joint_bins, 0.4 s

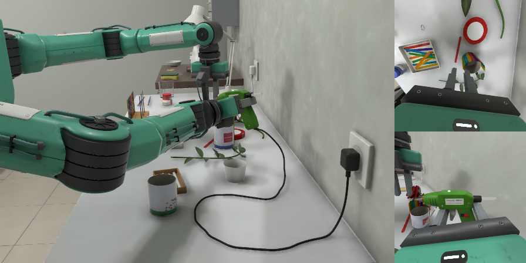R joints 76 4 -92 75 157 25 80, 735 241 182, 68 73 -3, 69 -62 37, 55. L joints 89 56 -84 85 88 -95 -82, 650 417 155, 1 1 -100, 94 -35 1, 20. Torso joints 525. Base. Camera 636 -802 438, -3 95 -30, 100 2 -4

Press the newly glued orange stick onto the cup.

127 128 128 128 127 127 128 128 125 172 134 163 130 124 139 45 129 128 128 128
